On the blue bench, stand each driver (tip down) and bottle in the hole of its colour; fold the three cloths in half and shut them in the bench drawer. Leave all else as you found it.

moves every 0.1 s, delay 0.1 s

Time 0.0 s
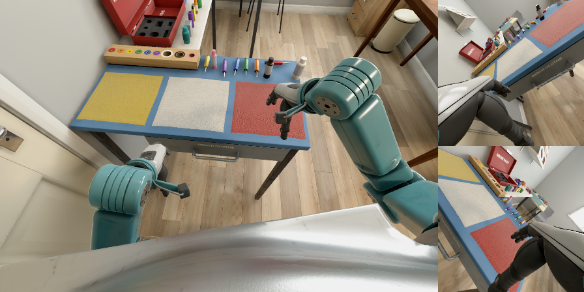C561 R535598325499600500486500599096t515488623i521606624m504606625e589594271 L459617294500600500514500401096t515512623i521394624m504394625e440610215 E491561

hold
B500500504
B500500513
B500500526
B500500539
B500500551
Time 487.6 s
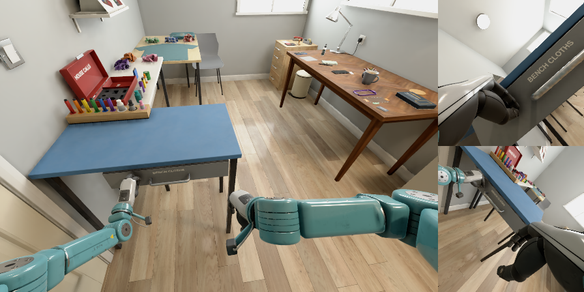C542 R509625308500600500469500595044t514517624i521576625m504577625e591582287 L411655364489557581508582443000t514459623i522449625m504450624e409596263 E492542

L499500504
hold
L500500503
hold
hold
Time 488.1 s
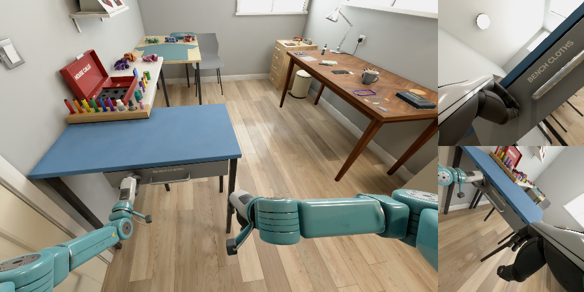C542 R509625308500600500469500595044t514517624i521576625m504577625e591582287 L411655366489557581508582443000t514459623i522449625m504450624e411596264 E492542

hold
L500500501
L500500502
hold
L500500502
hold
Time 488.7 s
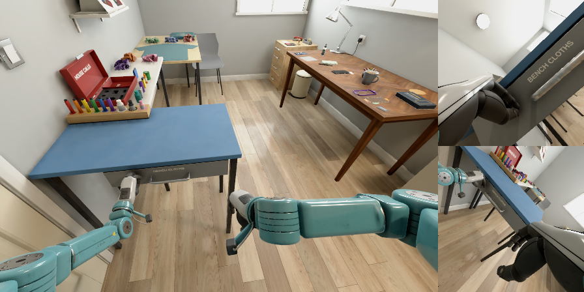C542 R509625308500600500469500595044t514517624i521576625m504577625e591582287 L411655366489557581508582443000t514459623i522449625m504450624e412596265 E492542

hold
L499500503
hold
hold
L499501503
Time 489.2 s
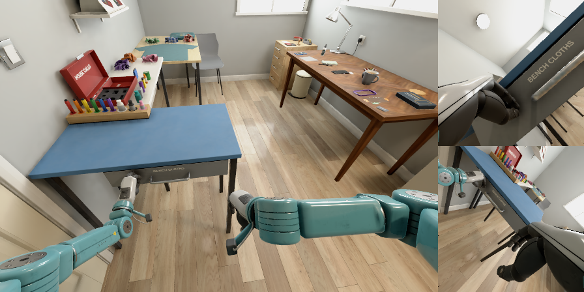C542 R509625308500600500469500595044t514517624i521576625m504577625e591583287 L411655367489557581508582443000t514459623i521450625m504451624e413596265 E492542

hold
hold
hold
L500501499
L500500496
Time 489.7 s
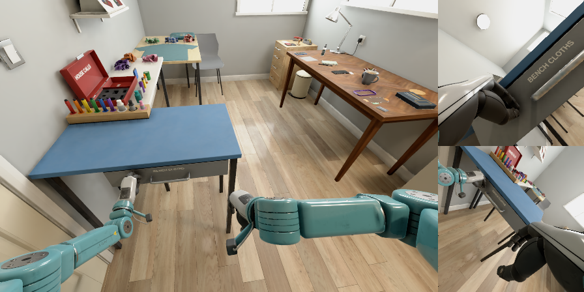C542 R509625308500600500469500595044t514517624i521576625m504577625e591583287 L411655367489557581508582444000t514459624i521450625m504451624e413597266 E492542

L501500490
L502499485
L502499483
L502499484
L502498484t501500500i500499500m500498500
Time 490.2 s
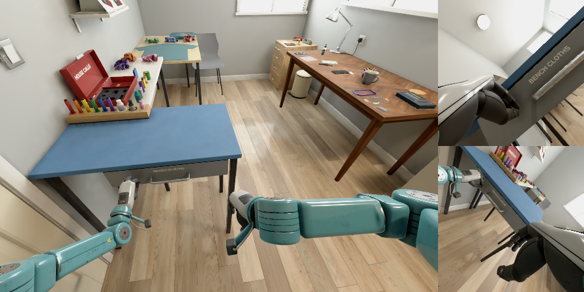C542 R509625308500600500469500595044t514517624i521576625m504577625e591582287 L412655360489557581508582443000t514459623i522449625m504449624e405596260 E492542

L501497484t500503500i500496500m500496500
L501497483t500510501i500490501m500491501
L501497484t500505501i500495501m500496501
L501497484t500508500i500492500m500493500
L501497484t500503500i500497499m500497500
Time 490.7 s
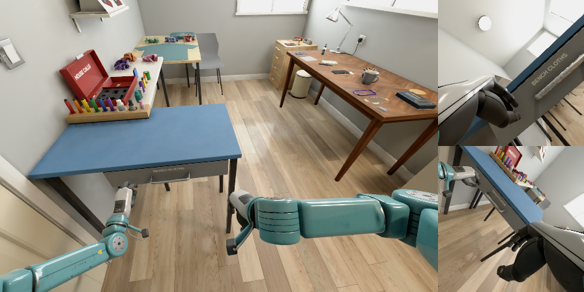C542 R509625308500600500469500595044t514517624i521576625m504577625e591582287 L412653352489557581508582443008t514465624i522441626m504442625e397595254 E492542

L501496485t501507500i500492499m500492500e488495492
L501496485t501502500i499498500m500497500
L500496484t501506500i499494500m500493500
L501496484t500503500i500498500m500497500
L501495485t500508500i500492500m500492500
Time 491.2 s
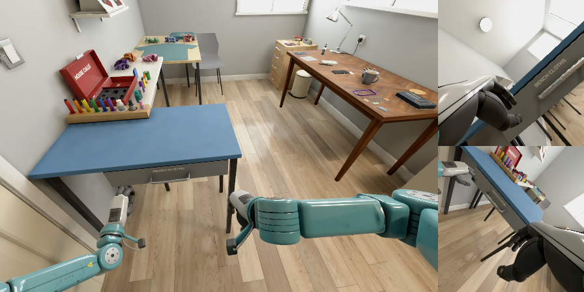C542 R509625308500600500469500595044t514517624i521576625m504577625e591582287 L413651343489558581508582443023t515472624i521434625m504434625e390594249 E492542

L501495485t500503500i500498500m500498500
L501496484t500507500i500493500m500494500
L501496485t500503500i500498500m500498500
L500496488t500508500i500492500m500493500
L500497492t500507500i500493500m500493500
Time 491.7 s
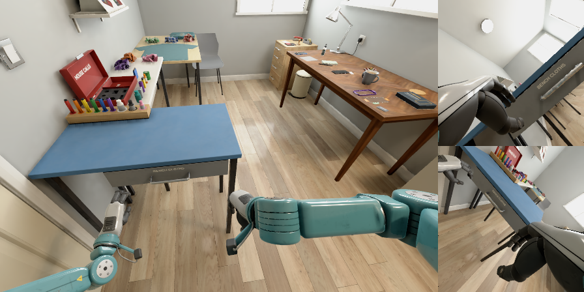C542 R509625308500600500469500595044t514517624i521576625m504577625e591582287 L413648335489557581508582443037t515479624i521427625m504427625e385592244 E492542

L500499495
Li500498500
hold
hold
hold
